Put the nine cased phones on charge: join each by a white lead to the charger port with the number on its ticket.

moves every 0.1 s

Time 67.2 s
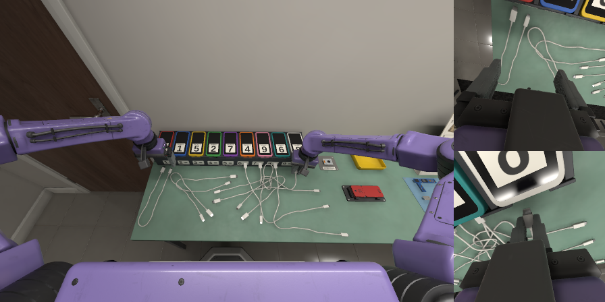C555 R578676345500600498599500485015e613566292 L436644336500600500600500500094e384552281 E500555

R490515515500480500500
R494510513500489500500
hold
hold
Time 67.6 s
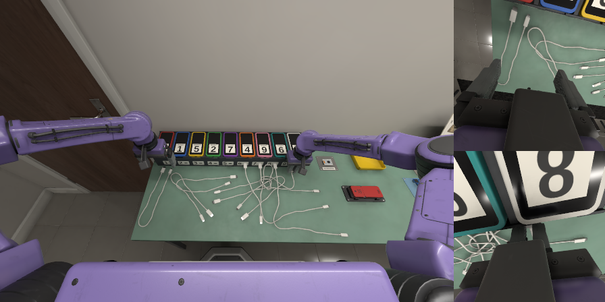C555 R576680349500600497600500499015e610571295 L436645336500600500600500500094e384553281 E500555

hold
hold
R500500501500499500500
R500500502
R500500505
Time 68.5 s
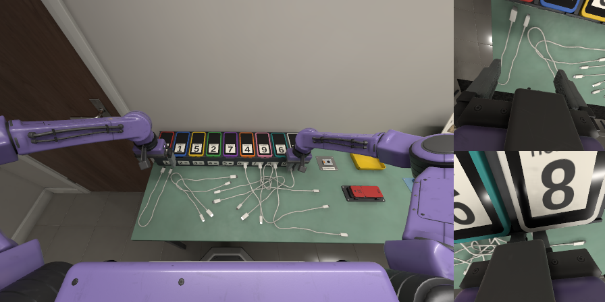C555 R576680352500600497600500500015e608572297 L436645336500600500600500500094e384553282 E500555

R500500514
R500500513
hold
hold
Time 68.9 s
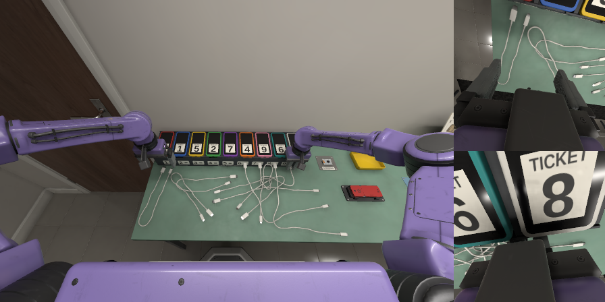C555 R576680354500600496600500500015e606573299 L436645336500600500600500500094e384553282 E500555

R500500507
R500500504
R500500501
R500500499
R500500498
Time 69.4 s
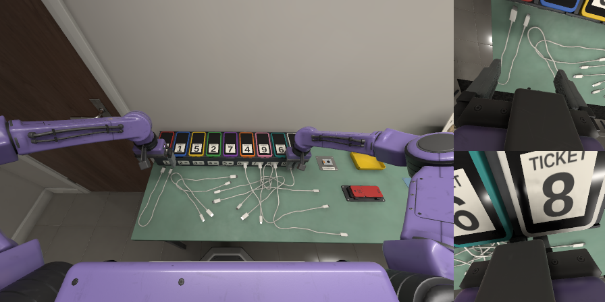C555 R576680353500600497600500500015e607572298 L436645336500600500600500500094e384553282 E500555

R500500497
hold
hold
hold
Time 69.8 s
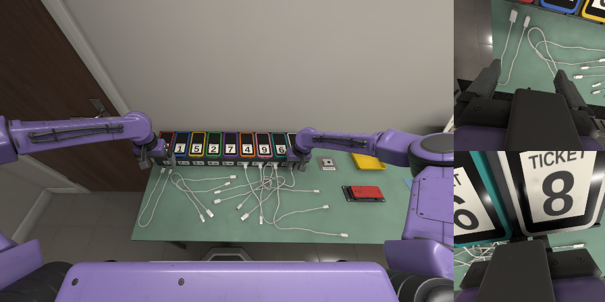C555 R576680353500600498600500499015e607572297 L436645336500600500600500500094e384553281 E500555

R499499498499500500510
R499499498499500500507
hold
hold
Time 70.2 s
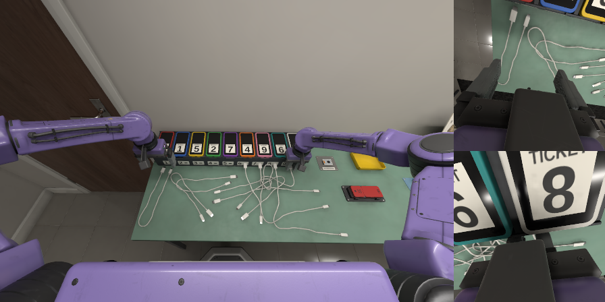C555 R576680353500600497600500499022e607572297 L436645336500600500600500500094e384553281 E500555

R500499500
R500491500
R501483499500501500503
R506479495501510500500e512488489
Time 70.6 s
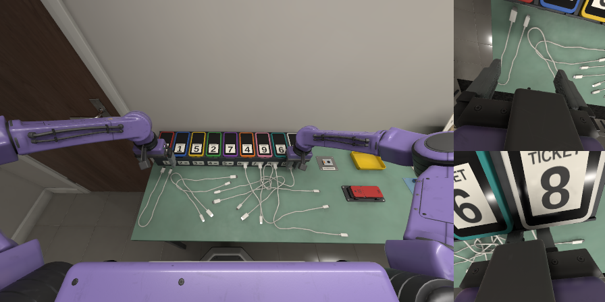C555 R576677352500600497600500499025e608570296 L436645336500600500600500500094e384553281 E500555

R511481489501519500504e516488485
R515488484500528500500
R517494481500532500503
R517498480500534500500
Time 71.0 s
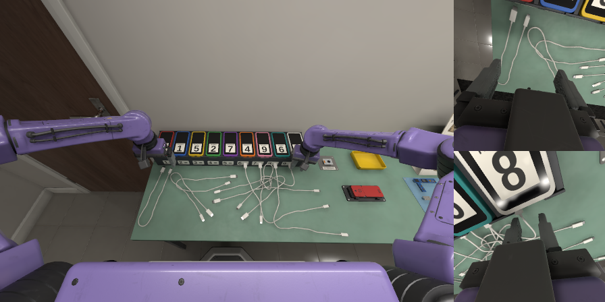C555 R581672348499600498595500470032e613566292 L436644336500600500600500500094e384552281 E500555

R518500480500534500504
R518500480500534500500e515493482
R518500479500534500503e514495483
R518500479500534500500e515496481
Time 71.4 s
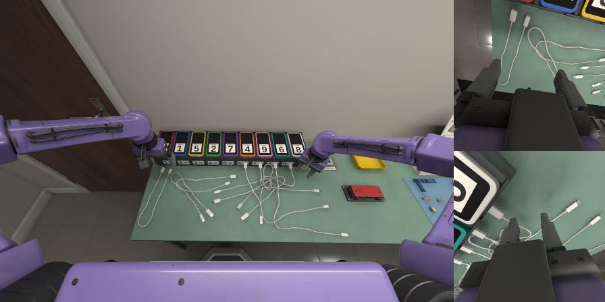C555 R587672341499600499577500437039e618563286 L436644336500600500600500500094e384552281 E500555

R518500480500534499504e514496481
R518500479500534499500e513496481
R518500480500534499503
R518500480500534499500
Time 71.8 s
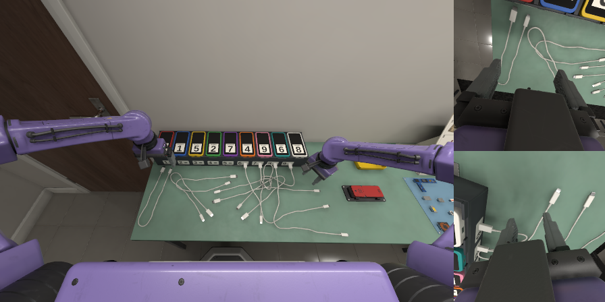C555 R592672335499600500549500413046e622562280 L436644336500600500600500500094e384552281 E500555

R518500480500534499504
R518500479500534499500e512498479
R518500480500533499500
R515500483500529500500
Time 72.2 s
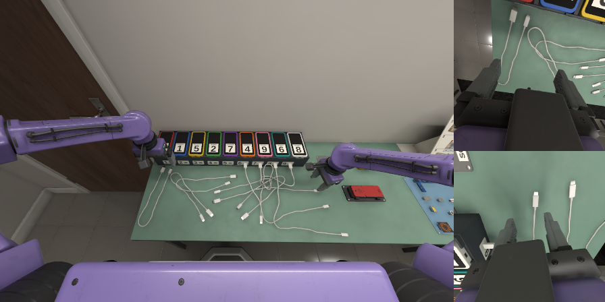C555 R598672329500600500513500401050e626561274 L436644336500600500600500500094e384552281 E500555

R512501486500523500500
R507500491500515500500
R504500496
hold
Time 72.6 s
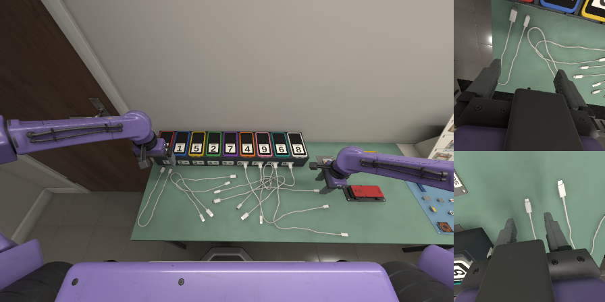C555 R601672326500600500496500400050e628560270 L436644336500600500600500500094e384552281 E500555

hold
hold
R499509500500500500471
R499518500500499500500
R498527501e492509519
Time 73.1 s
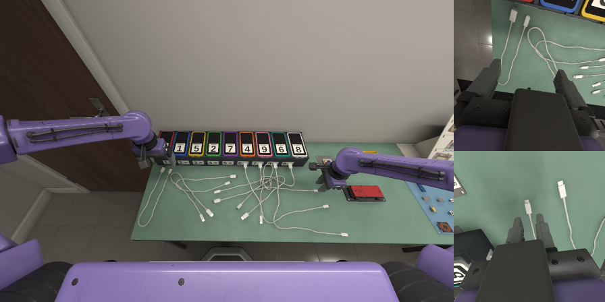C555 R601674326500600500496500400021e627561272 L436644336500600500600500500094e384552281 E500555

R498531501e490512522
R498530501e492513518
R499525500500500500500e493513515
R500516500
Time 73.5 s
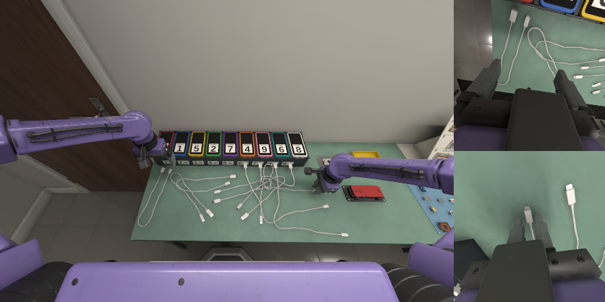C555 R600684326500600500497500400021e624564277 L436644336500600500600500500094e384552281 E500555

hold
hold
hold
hold
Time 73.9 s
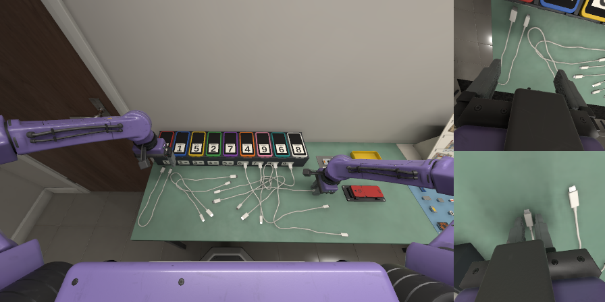C555 R600686326500600500497500400021e624566279 L436644336500600500600500500094e384552281 E500555

R500500500500500500479
hold
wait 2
R500497500
R500491500
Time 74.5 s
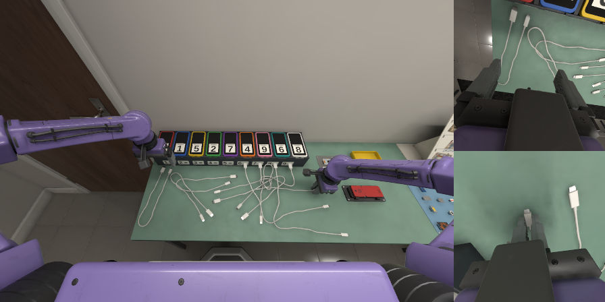C555 R600686326500600500497500400011e624566279 L436644336500600500600500500094e384552281 E500555

R500483500
R500475499
R500473499
R499475500
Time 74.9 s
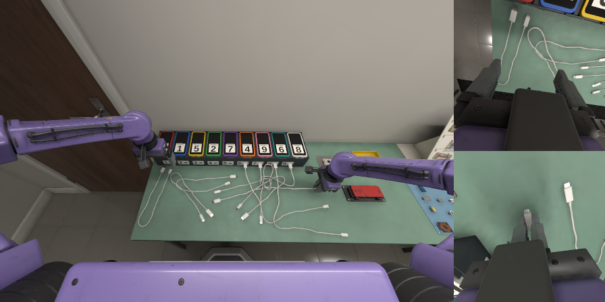C555 R600679326500600500497500400011e625563275 L436644336500600500600500500094e384552281 E500555

R500482500e505496489
hold
hold
R500498500
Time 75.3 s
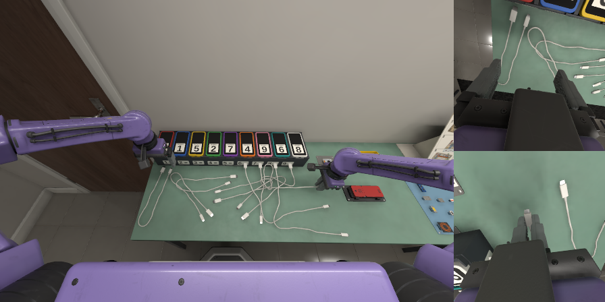C555 R600675326500600500497500400011e627561272 L436644336500600500600500500094e384552281 E500555

hold
hold
R496491501500496500500
R491483504500492500500
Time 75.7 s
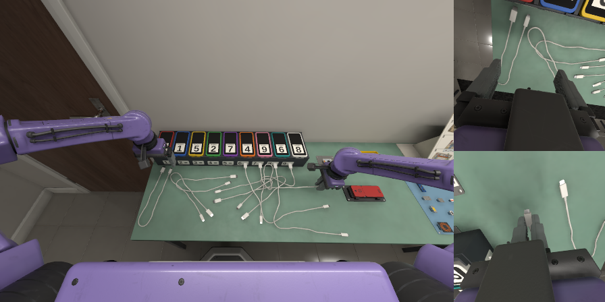C555 R600674326500600500497500400011e627561272 L436644336500600500600500500094e384552281 E500555

R481476508500484500500
R472475511500477500500
R464482514500471500500e489491517
R460489516500468500500
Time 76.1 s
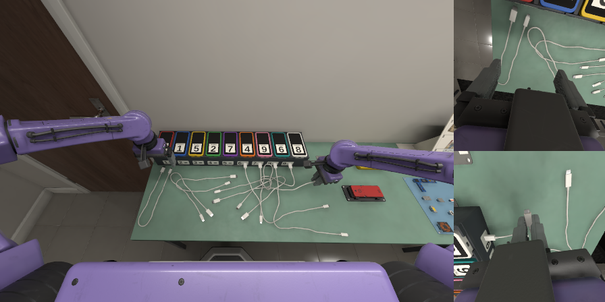C555 R593667330500600500519500402011e625558274 L436644336500600500600500500094e384552281 E500555

R459496516500467500500
R459499516500467501500
R459500516500467501500
R459500516500467501500e478502528
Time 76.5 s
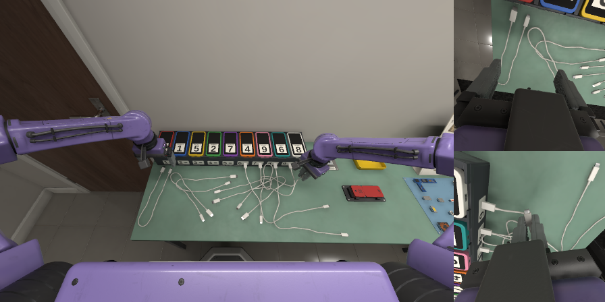C555 R580666334500600500553500415011e618556283 L436644336500600500600500500094e384552281 E500555

R458500516500466501500e478505527
R458500516500466500500e478506525
R458500516500466501500e477506524
R459500516500467500500e476506523
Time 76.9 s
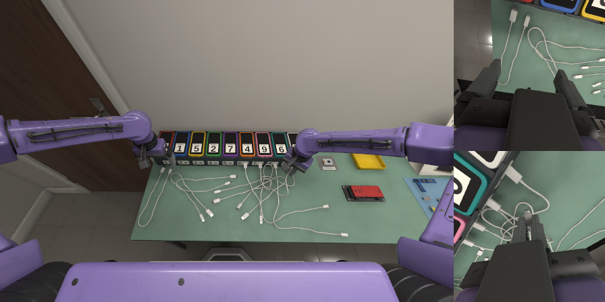C555 R566666339500600499580499441011e611558292 L436644336500600500600500500094e384552281 E500555

R459500517500467501500e476508522
R459500516500467500500e474509522
R459501516500467501500e475510520
R460500516501468500500e474510519
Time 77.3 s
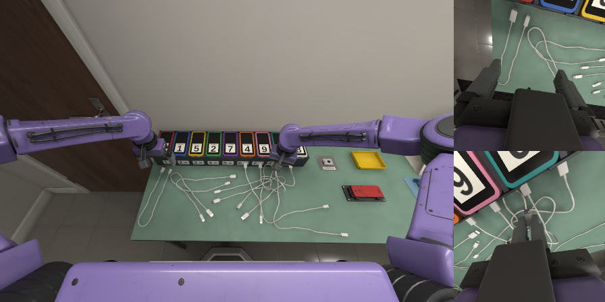C555 R553666345500600499597499474011e602561299 L436644336500600500600500500094e384552281 E500555

R468500519501474501500
R477500519501481500500
R488500515
hold
